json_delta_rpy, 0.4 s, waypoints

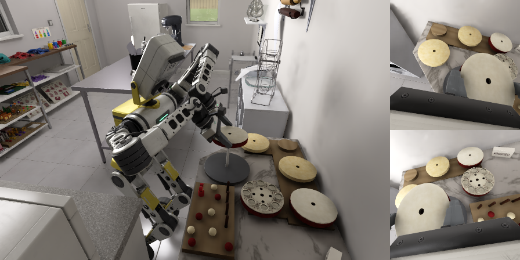R 450 -75 194, 67 17 -72, 25 -97 1, 0. L 410 73 194, 67 18 -72, 26 -97 0, 0. Base. Camera 601 -733 676, -34 77 -53, 91 40 0

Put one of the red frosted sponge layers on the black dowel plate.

{"right": {"position": {"x": 1.0, "y": 0.0, "z": -12.2}, "rotation": {"roll": 0.1, "pitch": 0.0, "yaw": 0.1}}, "left": {"position": {"x": 0.9, "y": 0.0, "z": -12.3}, "rotation": {"roll": -0.1, "pitch": -0.1, "yaw": -0.1}, "grip": 0.01}}
